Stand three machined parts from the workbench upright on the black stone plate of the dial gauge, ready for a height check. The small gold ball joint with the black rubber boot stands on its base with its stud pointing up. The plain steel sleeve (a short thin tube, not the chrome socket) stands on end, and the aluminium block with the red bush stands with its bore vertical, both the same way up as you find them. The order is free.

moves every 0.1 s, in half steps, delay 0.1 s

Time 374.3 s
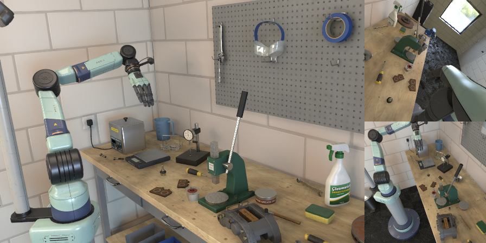C515 R452576634505600498547496412096t515488623i521606624m504606625r487607622l472604602e354547610

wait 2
Ri501500500r500489501l500498501
Ri502500500m501500500r500458494l502476507
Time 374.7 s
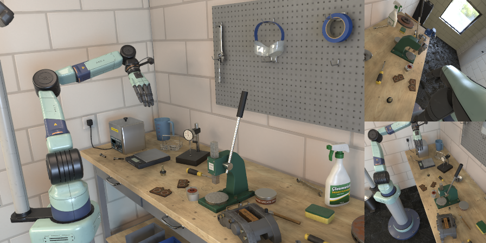C515 R452576634505600498547496412096t515488623i521606624m504606625r487606622l472604602e354547610

Ri502500500m502500500r502437467l506446496
Rm502500500r503451448l507440468
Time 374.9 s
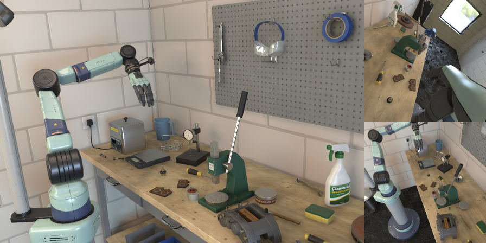C515 R452576634505600498547496412096t515488623i523605624m505606625r487576620l473588608e354547610

Rl505463455
Rl501490465
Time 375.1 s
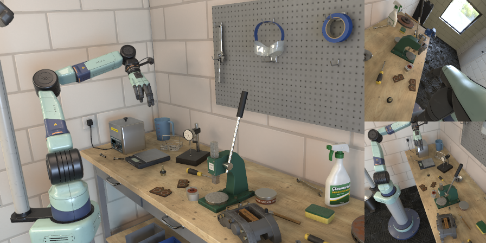C515 R452576634505600498547496412096t515488623i523605624m506606625r490540580l478541586e354547610

Rl500500486
Rt500501500i500499500m500499500r500500495l500501494
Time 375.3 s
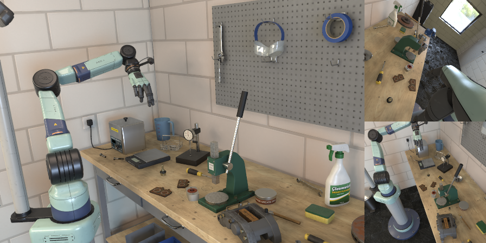C515 R452576634505600498547496412096t515488623i523606624m506606625r490540571l478538564e354547610

R501514499t500512501i500485501m500488500
R503534495500498497500
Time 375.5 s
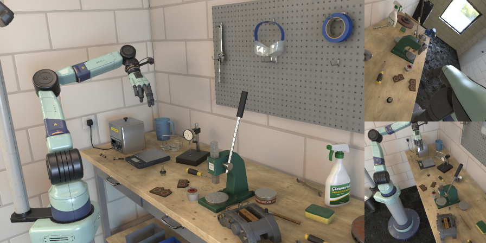C515 R452576634505600498547496412096t515489623i523604625m506605625r490540568l478539561e354547610

R508566491503494492500t500514501i501487500m500488500
R511594485506490486500t500510500i501496500m500489500
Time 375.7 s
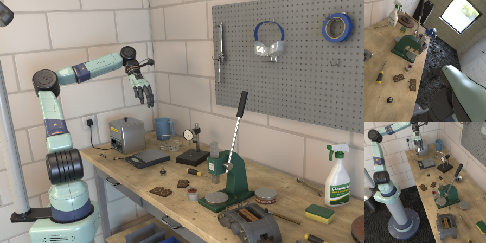C515 R453579634505600498547496412079t515499624i523591625m506595625r490540566l479539560e354547611

R514618480510484481500t500506500i500496500m500495500
R514634477513482475500t500504500m500495500
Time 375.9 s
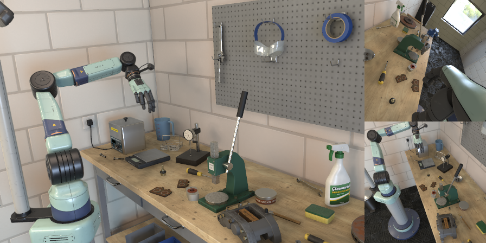C515 R454586633509600500550496413068t515505624i524588625m506589625r490540566l479539560e351549610

R516642475514478471500t500505500i500496500m500499500r500500499l500500499e427528484
R516646473516478470500t500501500i500499500r500501500l501500500
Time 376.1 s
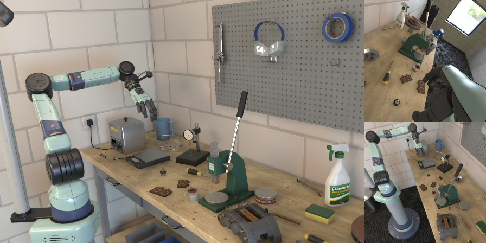C515 R455596631514599504554496416064t515507624i524586625m506587625r490540566l479539560e346550610

R516648473517478471500m500499500
R513648472517478471500
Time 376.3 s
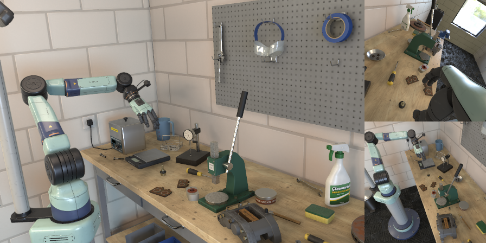C515 R457607630521597509558495419062t515509624i524585625m506587625r490540566l479539559e341552609

R510646472517478474500
R509644474516480475500
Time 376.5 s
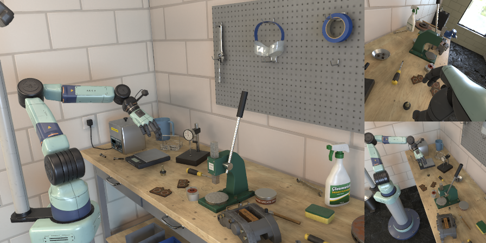C515 R458618628527595515562494422063t515508624i524586625m506586625r490541566l479539560e337555608

R507634475512484481500
R505620479
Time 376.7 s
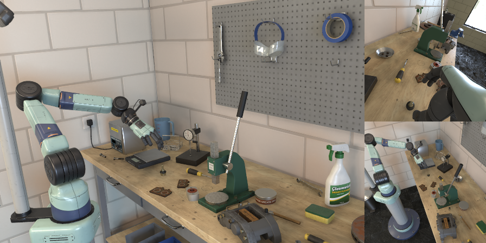C515 R459628626532593520566494425063t515508624i524586625m506586625r490541566l479539560e334558609

R502598482
R499576487
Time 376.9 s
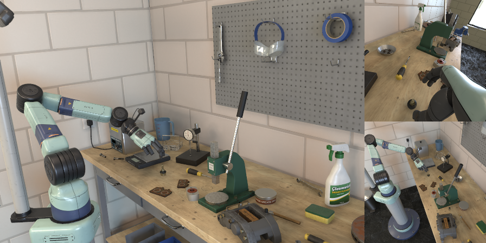C515 R460637625534591523568493427063t515508624i524586625m506586625r490541566l479539560e333561611

R499552490
R499530496
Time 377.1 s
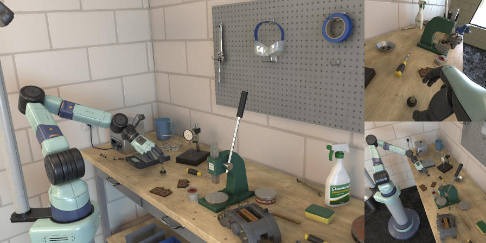C515 R460643624535591524568493427063t515508624i524586625m506586625r490541566l479539560e334563614

hold
hold
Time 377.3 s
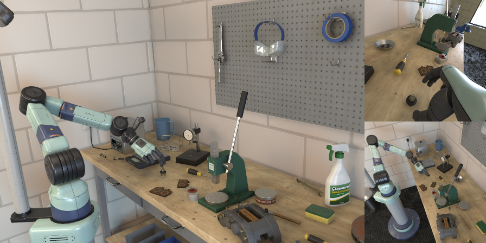C515 R460645624535591524568493427063t515508624i524586625m506586625r490541566l479539560e334564615

hold
hold
R505512503t500505500i500495500m500495500
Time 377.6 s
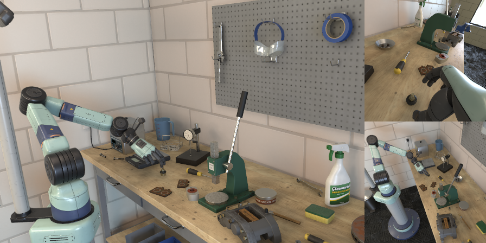C515 R460646624535591524568493427063t515508624i524586625m506586625r490541566l479539560e334565615

R510524505
R515538508t500505500i500495500m500495500
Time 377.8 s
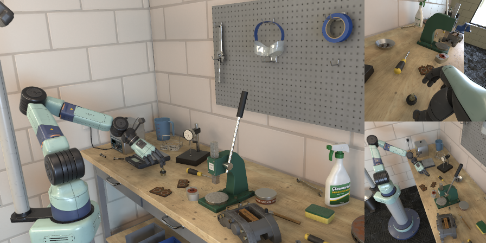C515 R460646624535591524568493427058t515510624i524583625m506583625r490541566l479539560e334565615

R518546511t500504500i500495500m500495500
R519548512t500504500i500495500m500495500
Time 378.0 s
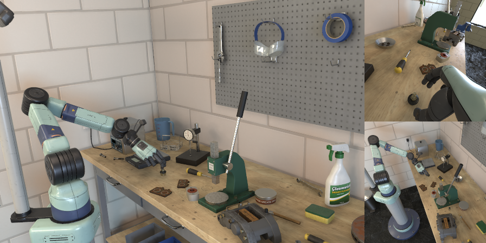C515 R461649624535591523568493427052t515513624i524580625m506580626r490541566l479539560e336566617

R519548512t500504500i500495500m500495500
R516542509t500504500i500495500m500495500
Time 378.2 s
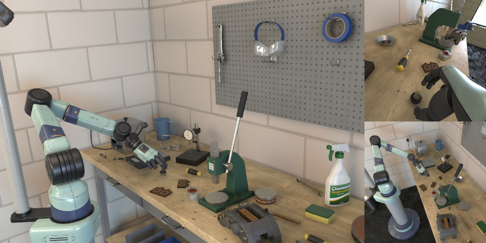C515 R463653625535591524568493427046t515515624i524577625m506577625r490541566l479539560e338568620

R514536509t500504500i500495500m500495500
R511528506t500504500i500495500m500495500
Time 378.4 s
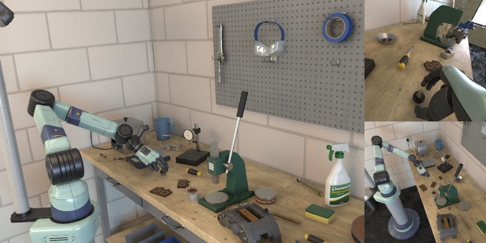C515 R464656626535591523568493427041t515518624i524574625m506574625r490541566l479539560e339569622

R508518506t500504500i500495500m500495500
Rt500504500i500495500m500495500
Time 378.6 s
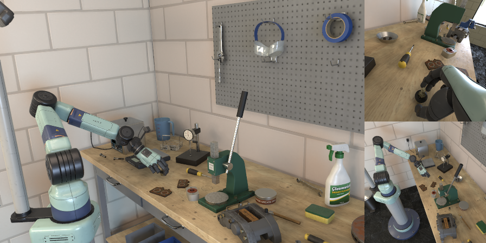C515 R465658627535591523568493427035t515520624i524570625m506571625r490541566l479539560e341571624

R501506501t500504500i500495500m500495500
R500502500t500505500i500495500m500495500
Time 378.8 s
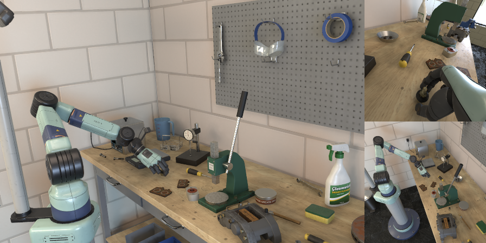C515 R465659627535591523568493427030t515522624i524567625m506567626r490541566l479539560e342572624

Rt500505500i500495500m500495500
Rt499500500i500500499m500494500
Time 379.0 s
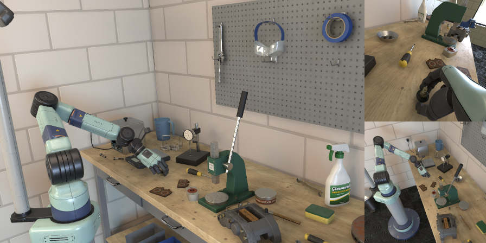C515 R465659627535591524568493427026t515524625i524565626m506565626r490541566l479539560e342572625

Rt500504499i500498499m500498499r500500499
Rt500509498i499496499m500498498r500500497l500500498
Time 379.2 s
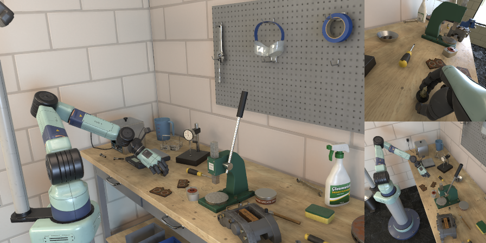C515 R465659627535591524568493427025t515523625i524565625m506562626r490541566l479539560e342572625

Rt501510497i499495499
R501498501t501509498m500497499r500500497l500500497
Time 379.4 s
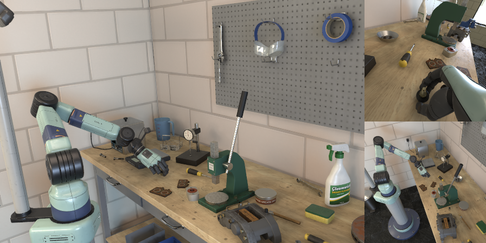C515 R465659627535591524568493427024t515525624i524565625m506563625r490541565l479539558e342572625

R508488509i499494499r500500497
R514476519l501500498
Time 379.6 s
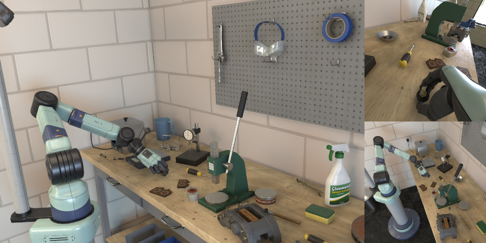C515 R465659627535591524568493427023t515526624i524565625m506563625r490541563l479539557e342572625

R528454537500502500500r500500497l501501498e517484501
R537436553500506500500e524486503
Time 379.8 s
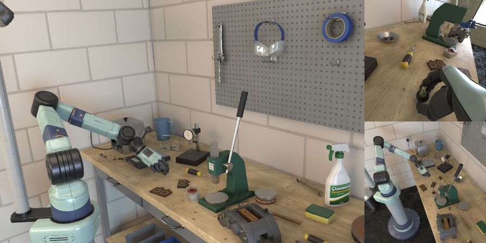C515 R466657628535591524568493427023t515525624i524565626m506563625r490540561l479539556e342571625

R550418571500516500500r500500497l500500498e533500516
R560408583500526500500
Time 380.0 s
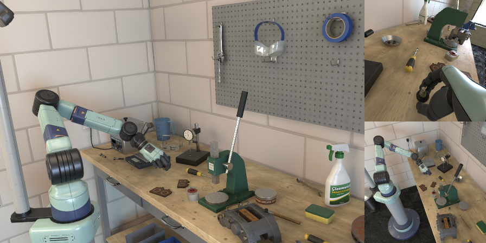C515 R469653632535591523567493426023t515525624i524565626m506563625r491541560l479540554e343570625

R567408593500536500500r499501498l500500498
R571412598500538500500
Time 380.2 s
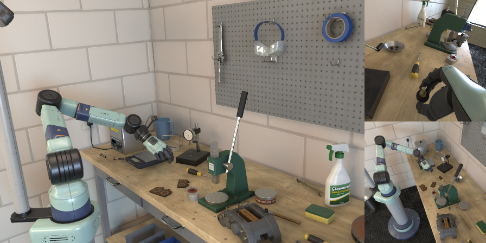C515 R473646639536591521562493422023t515525624i524565626m506563625r491540558l479540553e346571626

R570430593500534500500
R566450583500528500500r500501499l500501499
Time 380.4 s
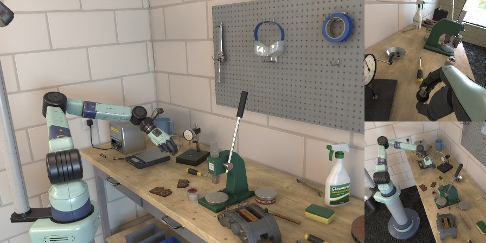C515 R478640646538591517554493416023t515525624i524565626m506563625r490541558l479540552e351574630

R557474567
R548490551
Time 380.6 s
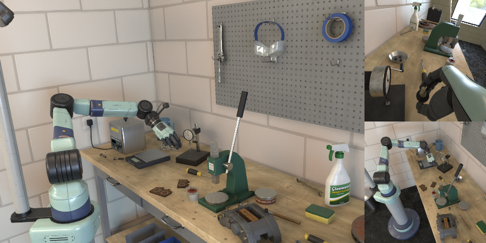C515 R483636652539591514547493412023t515525624i524565626m506563625r490542557l479541552e357577634

R532500533
hold
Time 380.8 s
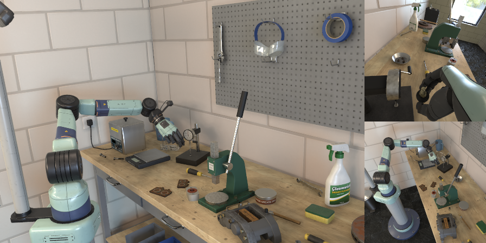C515 R487635656540591513545493411023t515525624i524565626m506563625r490542557l478541552e363579636

hold
hold
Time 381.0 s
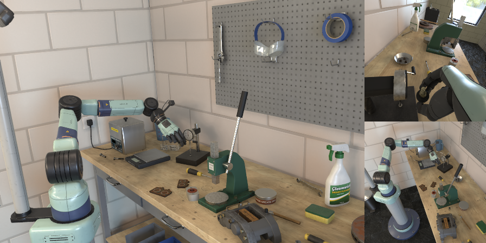C515 R488635657540591513545493411023t515525624i524565626m506563625r490542557l478541552e365580637

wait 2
R503508500
R507518502500502500500
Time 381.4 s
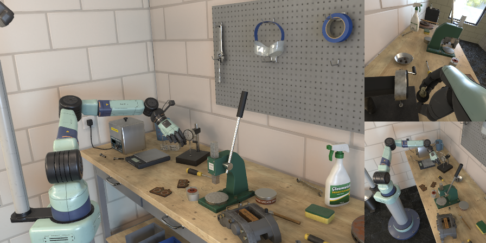C515 R488635658540591513545493411023t515525624i524565626m506563625r490542557l478541552e365580637

R514532504
R518542505t502509499r500501499l500501500
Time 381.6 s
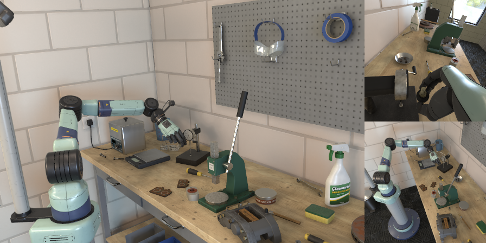C515 R488636658540591513545493411023t515525624i524565626m506563625r490542557l478541552e366581637

R522548507
R522552507
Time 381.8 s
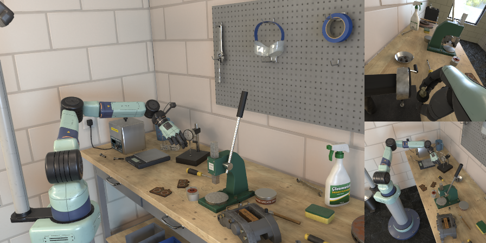C515 R490639658540591512544493411023t515525624i524565626m506563625r490542557l478541552e367583638

R522550507
R519548507
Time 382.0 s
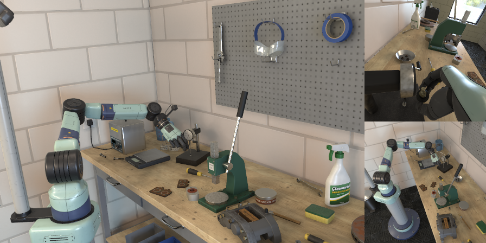C515 R491643658540591512544493411023t515525625i524565626m506563625r490543556l478542551e369585639

R515540505e521510505
R513532502e520500501
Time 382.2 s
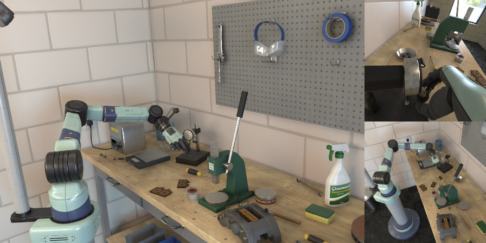C515 R493647659540591512544493411023t515525625i524565626m506563625r490543556l478542551e370587640

R507524502e517490498
R504518502e511488498
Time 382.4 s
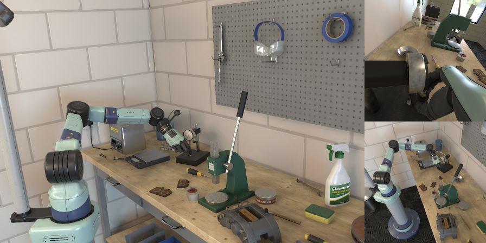C515 R494649659540591512544493411023t515525625i524565626m506563625r490543556l478542551e372588641

hold
hold
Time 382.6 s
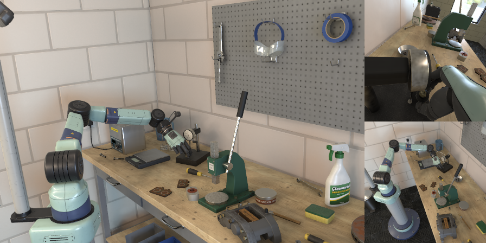C515 R494651660540591512544493411023t515525625i524565626m506563625r490543556l478542551e373587641

hold
hold
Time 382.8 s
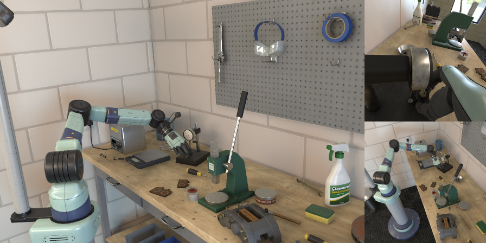C515 R495652660540591513544493411023t515525625i524565626m506563625r490543556l478542551e373586641

Rt501506499i499496499m500498500
Rt500502500i500498500m500499500
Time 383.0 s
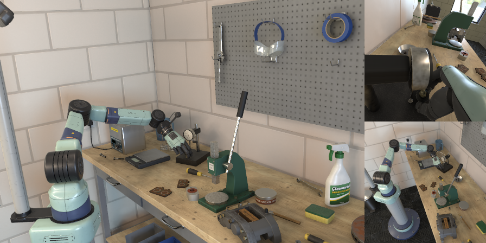C515 R495652660540591513544493411023t515525625i524565626m506563625r490543556l478542551e373586641

R497498500t500499500i500501500m500501500
R496496498t500497500i500503500m500503500
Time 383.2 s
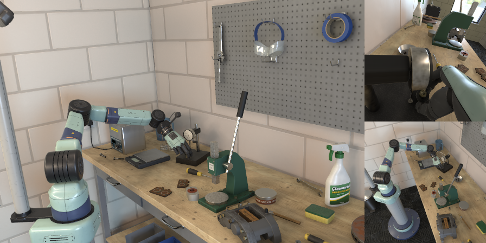C515 R495652660540591513544493411024t515525625i524565626m506563626r490543556l478542551e373586641

R486486491t500495500i500505500m500505500
R474472480t500491499i500511499m500513499r500499502l500498503
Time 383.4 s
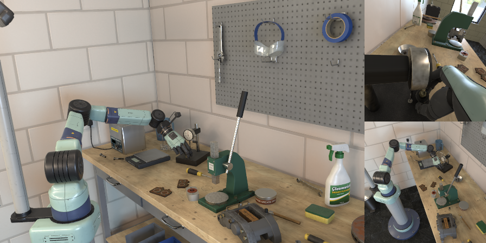C515 R494651660540591512544493411027t515523625i524566626m506564626r490543556l478542551e373586640

R457450464500496500500t500495499i500509499m500510499r500498506l500499503
R442428447500494500500i500505500r500499505l501498505
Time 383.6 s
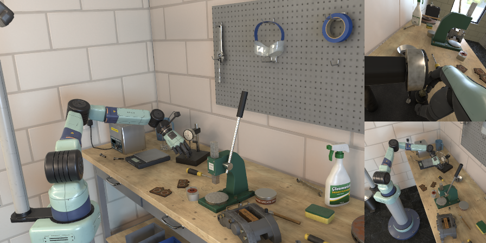C515 R493650658540591512544493411036t515519625i524571626m506569625r490542557l478541552e372585640

R438410424500486500500t500501500i500501500l500500503
R443402406500478503500r500500502l500500503
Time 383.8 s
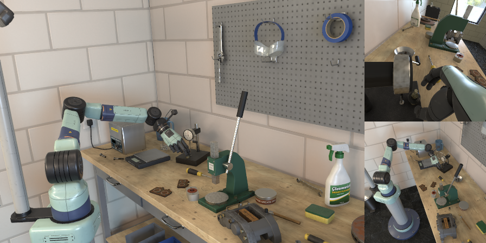C515 R490646655540591513545493411044t515517624i524576625m506576625r490541561l478540555e367581638

R460400389500468503500r500500502l500500502e434374411
R477404375498460504500e455362395
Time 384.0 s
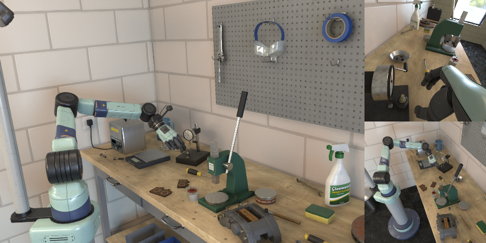C515 R485638649539591515549493413043t515517624i524576625m506576625r490541562l478540557e361574633

R498410368497454503500r500500502e481354383
R514416362497450503500l501500501
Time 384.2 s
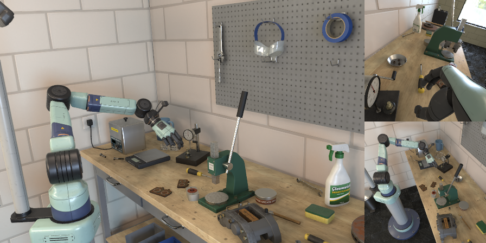C515 R483631641537591519557494418043t515518624i524576625m506576625r490541563l478540558e356564626

R525422360496448501500
R531424357496448501500r500499501
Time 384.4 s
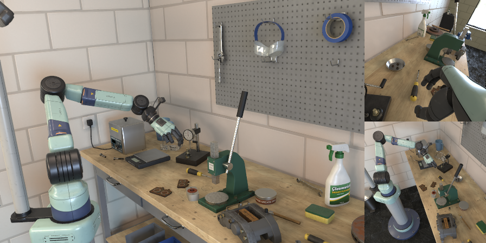C515 R483624631533592522567494426043t515518624i524576625m506576625r490541565l478540559e356553617

R534426357496446501500l500499501
R535426359496446501500r500499501
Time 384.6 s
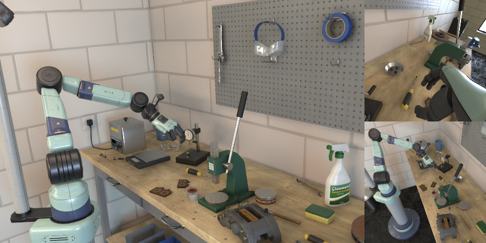C515 R485618620529592526577493436043t515518624i524576625m506576625r490541565l479540559e358542606

R536428363496448501500
R536434369496450501500e551426296
